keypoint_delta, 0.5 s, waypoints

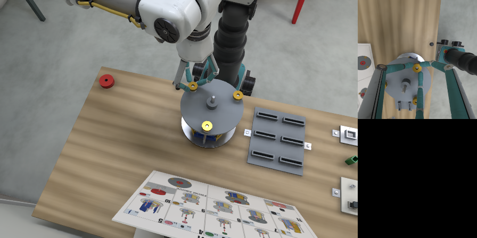R 21 582 371, -1 100 0, 69 1 73, 25, tips 0 -20 199, 16 5 198, -10 17 199. Camera 738, -3 91 41, 100 3 0

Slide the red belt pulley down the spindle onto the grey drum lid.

R412485533465499471534500527t500478501i519515501m476504500
